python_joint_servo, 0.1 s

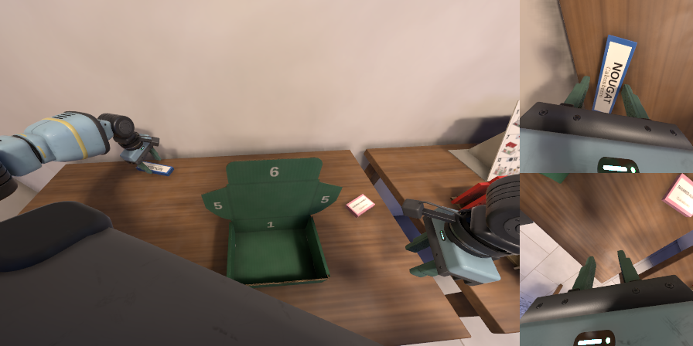R joints 110 60 -89 128 88 -89 -21, 391 -248 145, 0 1 -100, 100 -1 0, 40. L joints 94 72 -87 68 91 -64 -88, 501 619 31, 16 1 -99, -98 -12 -16, 58. Torso joints 434. Base. Head 20 48. Camera 173 27 543, 63 23 -74, 34 -94 0
right.servo_j([1.925, 1.045, -1.555, 2.235, 1.529, -1.548, -0.371])
right.gripper.move(0.040)
left.servo_j([1.642, 1.264, -1.524, 1.179, 1.583, -1.113, -1.543])
left.gripper.move(0.058)
torso.move(0.434)
base.move(0.000, 0.000, 0.000)
head.move(0.349, 0.836)

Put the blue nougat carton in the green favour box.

left.servo_j([1.614, 1.244, -1.525, 1.152, 1.586, -1.081, -1.550])
